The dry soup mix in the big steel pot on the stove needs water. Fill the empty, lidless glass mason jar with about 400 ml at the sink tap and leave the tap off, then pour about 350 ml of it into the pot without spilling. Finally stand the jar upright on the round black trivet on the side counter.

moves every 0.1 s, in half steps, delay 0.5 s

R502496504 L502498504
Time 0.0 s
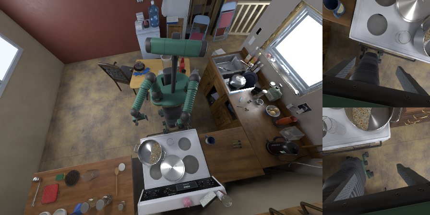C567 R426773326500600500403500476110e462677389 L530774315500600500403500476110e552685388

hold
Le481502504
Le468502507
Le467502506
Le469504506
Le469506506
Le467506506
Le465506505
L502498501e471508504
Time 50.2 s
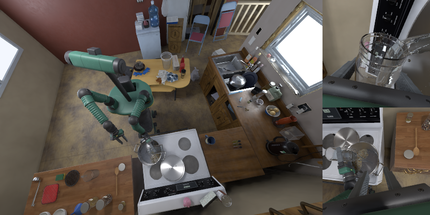C567 R387768273524588459411503454040e327679359 L458820250557499418504600501091e411744321

hold
hold
L501496503
L502500504499500504500
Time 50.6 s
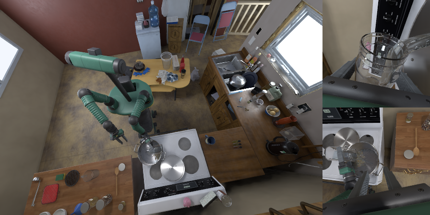C567 R387768272524588459411503454040e327679359 L457819250557496418509600502091e411745321

L505506503498500510500e500498500
L507512505496500519500
L508510506495500528500
L510508507495500535500
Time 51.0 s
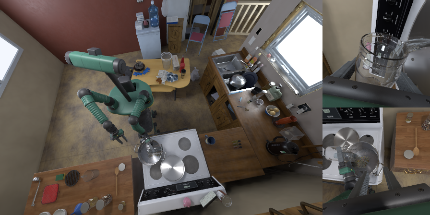C567 R387768273524588459411503454040e327679359 L457818250557496418510600502091e411744321

L509502504493500539500
L508498506493500539500
L505486503494500537500
L503476502492500536500
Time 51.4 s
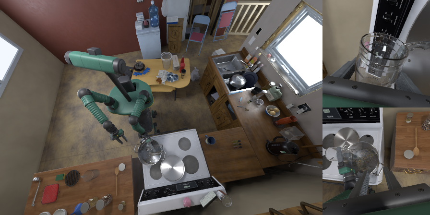C567 R387768273524588459411503454040e327679359 L458821250557501418499600500091e411744321

L501474503492500536500
L498474503494500537500
L495476504494500537500
L493476503493500539500
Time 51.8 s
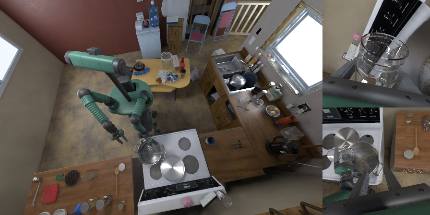C567 R387768273524588459411503454040e327679359 L460822250555515418467594495091e419735321

L492478502493500539500
L490478500492500536500
L487480501492500536500
L483480500493500539500
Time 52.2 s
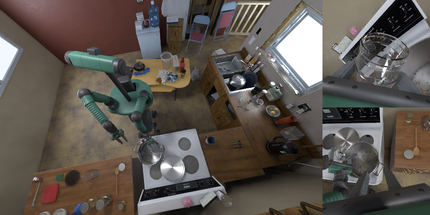C567 R387768273524588459411503454040e327679359 L460818250549526417442581490091e426724324

L481482499493500539500
L480484501494500537500
L480486501494502537500
L478488500491502538500
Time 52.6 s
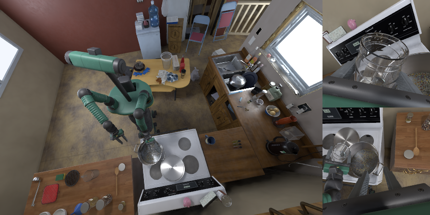C567 R387768273524588459411503454040e327679359 L458815250542533415424563487091e431717327

L477494498494500537500
L474496499494500537500
L477494498493500531500
L482496502495500525500
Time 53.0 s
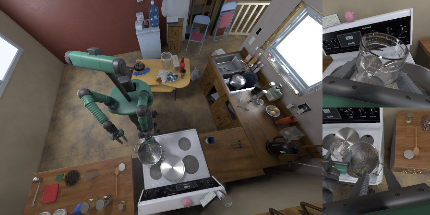C567 R387768273524588459411503454040e327679359 L454812249531540414409538484091e438711331

L489496502497500515500
hold
hold
L498494503500500500500
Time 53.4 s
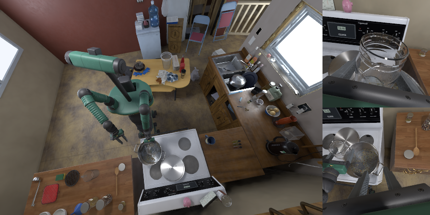C567 R387768273524588459411503454040e327679359 L449812248518542411402508483091e446709334

hold
L498494503499500502500
hold
hold
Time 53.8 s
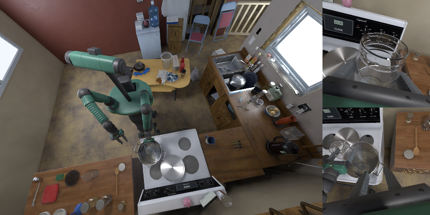C567 R387768273524588459411503454040e327679359 L448812248515542411401501483091e448710334

hold
hold
hold
hold
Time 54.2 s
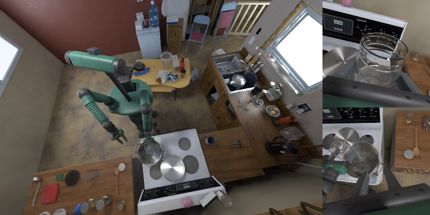C567 R387768273524588459411503454040e327679359 L447812248515542411401500483091e448710334

hold
hold
hold
hold
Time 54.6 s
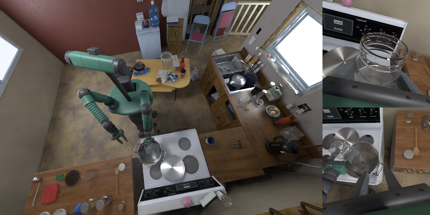C567 R387768273524588459411503454040e327679359 L447812248515542411401500483091e448710334

hold
hold
hold
hold
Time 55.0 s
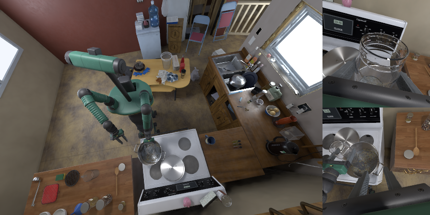C567 R387768273524588459411503454040e327679359 L447812248515542411401500483091e448710334

hold
hold
hold
hold
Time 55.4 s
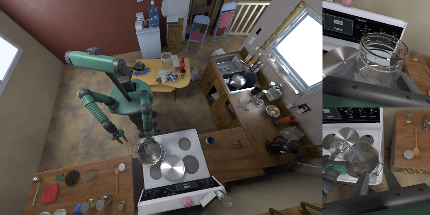C567 R387768273524588459411503454040e327679359 L447812248515542411401500483091e448710334

hold
hold
hold
hold
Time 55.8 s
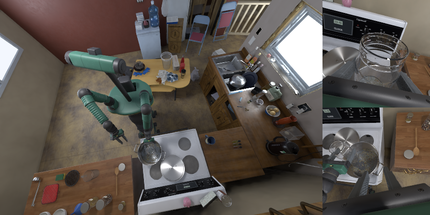C567 R387768273524588459411503454040e327679359 L447812248515542411401500483091e448710334

hold
hold
hold
hold
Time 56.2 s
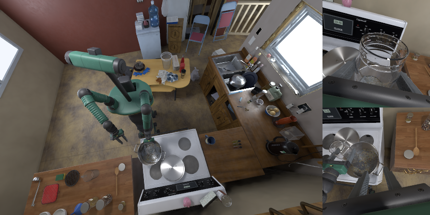C567 R387768273524588459411503454040e327679359 L447812248515542411401500483091e448710334

hold
hold
hold
hold
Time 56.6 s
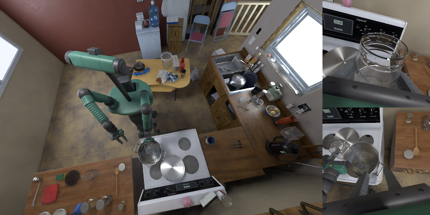C567 R387768273524588459411503454040e327679359 L447812248515542411401500483091e448710334

hold
B500499500
B501495498
B504487494
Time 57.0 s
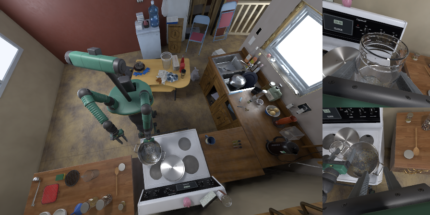C567 R387768273524588459411503454040e327679359 L447812248515542411401500483091e448710334

B507477490
B509467486
B511457482
B514449478
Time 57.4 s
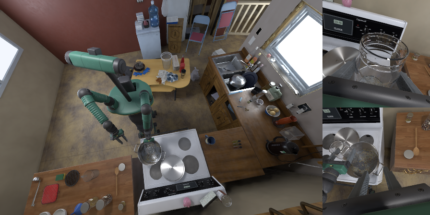C567 R387768273524588459411502454040e326679359 L447812248515542411401500484091e447710333

B515444475
B516440473
B517437472
B517437472
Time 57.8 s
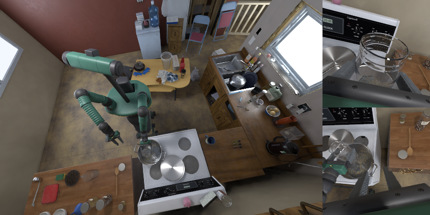C567 R374768268522588458410502457040e316679357 L433813241511542410401499487091e437710328

B516438473
B516441474
B515445476
B513451478
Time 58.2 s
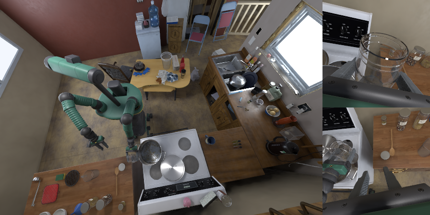C567 R331769256519588456406503466040e282679350 L388812224504542409400500496091e399710310

B511459482
B509468486
B506478490
B503489494
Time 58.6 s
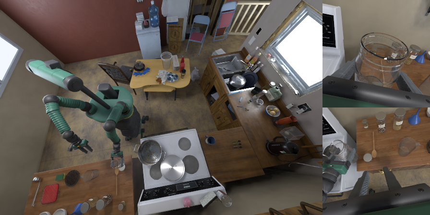C567 R295768250515588455404503473040e254679347 L349812213497542409400500504091e368710297

B502495497
B505492496
B510483492
B516472487
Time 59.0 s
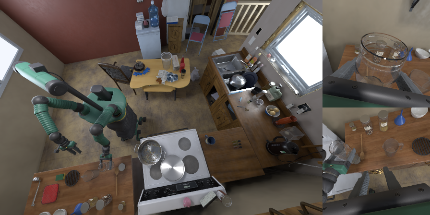C567 R272769247514588454403504478040e238679346 L325812209493542410400501508091e349710292

B521463483
B525456479
B528450476
B531446474
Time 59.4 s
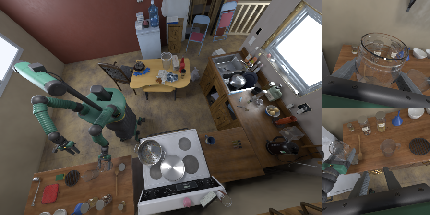C567 R272768247511588454402502479040e233679345 L323812207491542410400499510091e344710289

B532445473
B532445472
B532445472
B531446473
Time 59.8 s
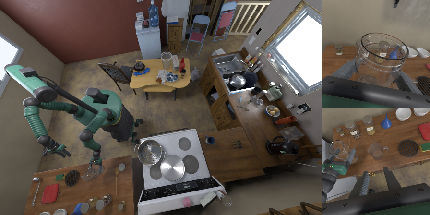C567 R241769239509588453401502485040e210679341 L289813196485542411401500516091e317710278

B529449475
B526454478
B523461481
B519469484
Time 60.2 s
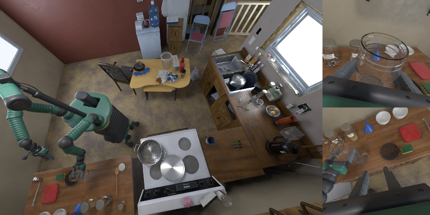C567 R207768234506588453400503493040e189679338 L253812188479542412403500523091e292710268

B513477488
B508487493
hold
hold
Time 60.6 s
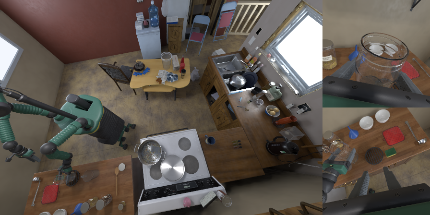C567 R170769230503588452400503501040e159679335 L212813181472542414405500531091e254710256

hold
hold
hold
hold
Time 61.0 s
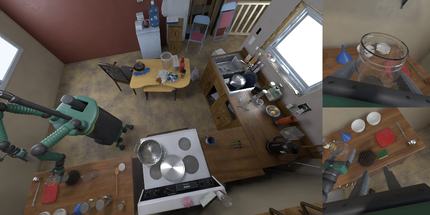C567 R160768230502588452400503503040e151679335 L200812180470542415406501533091e245710254

hold
hold
hold
hold
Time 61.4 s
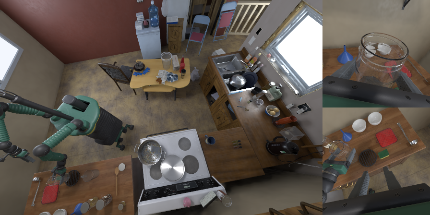C567 R164768230500588452400502503040e151679335 L204812179470542415406500533091e245710254

L500496500
L491500496500496500500
L471508485500492500500
L452516474500486500500
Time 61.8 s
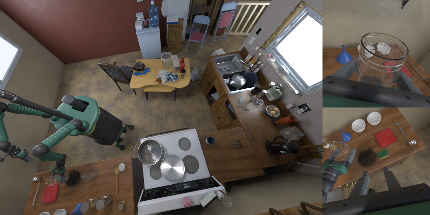C567 R161768230501588452400503503040e151679335 L202812179470542415406500533091e245710254

L440528468500484500500
L437542468500484500500
L453564477500488500500
L472582488500492500500
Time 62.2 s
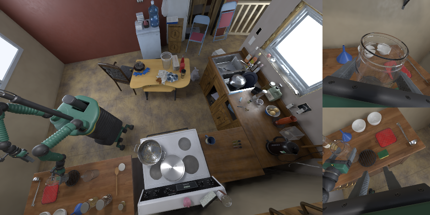C567 R162768230501588452400503503040e151679335 L201813178471542414405500532091e244710254

L492596497
L502600504
L505594506
L504580505
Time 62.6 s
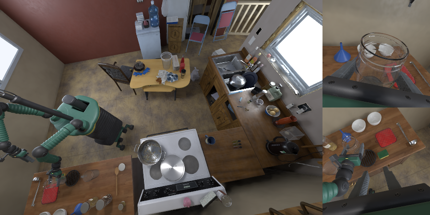C567 R162768230501588452400503503040e151679335 L188824170482542411402500520091e230725251

L502558504
L504540505
L502522504
L502514504
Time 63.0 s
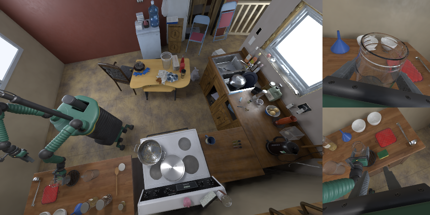C567 R162768230501588452400503503040e151679335 L186845169484542411402500518091e225744247

L502506504
hold
L502500504500500500500
hold
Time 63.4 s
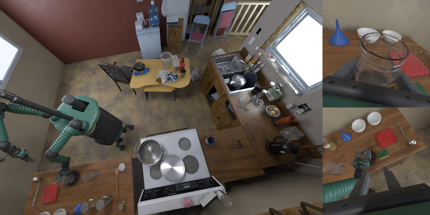C567 R162768230501588452400503503040e151679335 L187855169483542411402500518091e224753247

hold
L502500501500500500519
hold
hold
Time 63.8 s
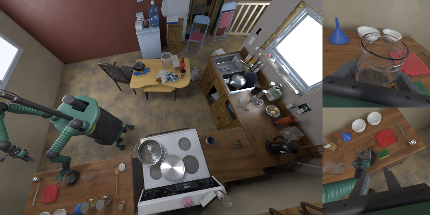C567 R162768230501588452400503503040e151679335 L187856169483542411402500518091e224755247

L501498503
hold
hold
hold
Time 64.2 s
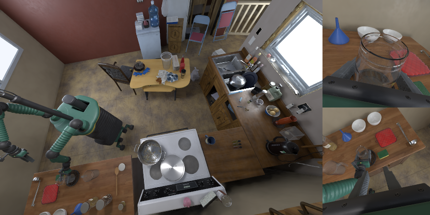C567 R162768230501588452400503503040e151679335 L187857169483542411402500518105e224756247

L502496504
L505494511
L506492523
L507490539
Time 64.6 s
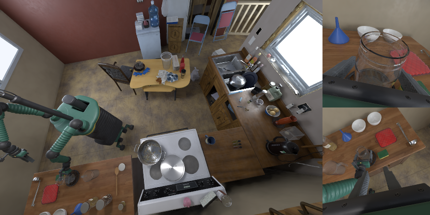C567 R162768230501588452400503503040e151679335 L186857169483542411402500518110e224756247

L509486557e500484500
L513482570
L515478574
L514474575
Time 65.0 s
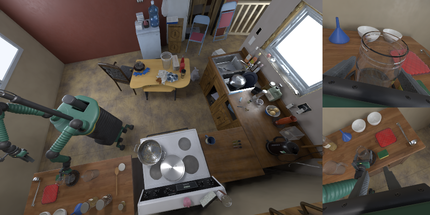C567 R162768230501588452400503503040e151679335 L187857171483542411402500518110e224755247

L514464575
L514460571
L513460562
L510466546
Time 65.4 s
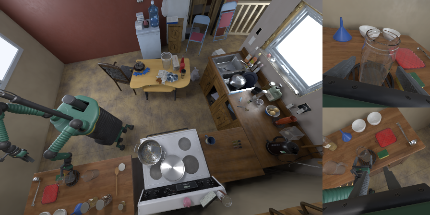C567 R162768230501588452400503503040e151679335 L189854185483543411402500519110e223749248

L505478525
L502488511
hold
hold
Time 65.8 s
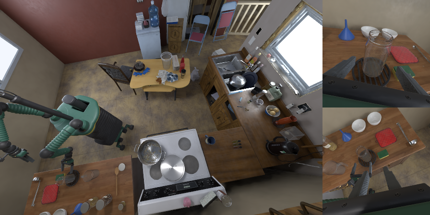C567 R162768230501588452400503503040e151679335 L192846199483543411402500519110e222742249

hold
hold
hold
hold
